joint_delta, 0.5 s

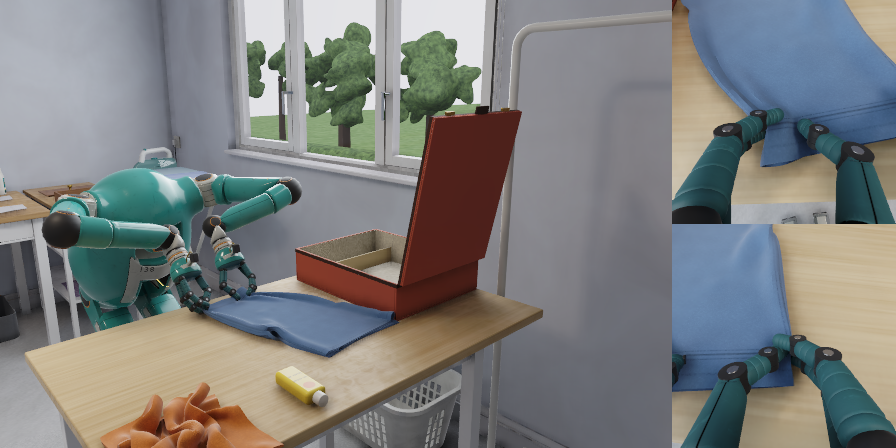R joints 117 59 -91 131 -139 86 13, 538 -98 31, 71 -2 -71, 4 -100 6, 0, tips 0 -3 145, 12 -4 144, -12 9 148. L joints 117 53 -89 128 -138 83 7, 530 49 22, 67 -8 -74, -18 -98 -6, 24, tips 0 24 146, 12 -8 147, -12 -26 147. Torso joints 331. Base. Camera 1789 -892 624, -66 71 -25, 73 68 -1

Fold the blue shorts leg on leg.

R500501500500500500500500t500514493i500495497m500486494 L499491501496501502503491t500499500i500509499m500508500 B500500500
